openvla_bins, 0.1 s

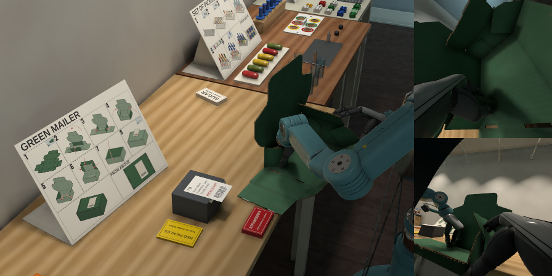R 442 -19 1810, -79 61 -3, -61 -79 -7, 96, tips 14 -13 123, 21 107 124, 4 107 125. L 231 74 1768, -18 81 56, -10 55 -83, 0, tips 18 -37 125, 20 -49 123, 5 -47 122. Base. Camera 1912, 0 -83 -55

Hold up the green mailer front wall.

124 126 125 134 130 118 255 128 128 128 128 128 128 128 128 128 128 128 128 128 128 128 0 128 128 128 128 128 128 128 128 128 128 128 128
